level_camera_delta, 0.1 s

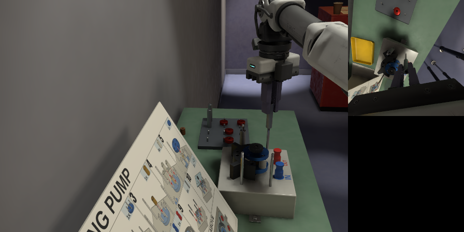R 209 314 744, 0 100 -1, 90 1 43, 13. Base. Camera 1348, -2 40 92, 100 5 0

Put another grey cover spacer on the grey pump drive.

R500510501501500500487 B500500500
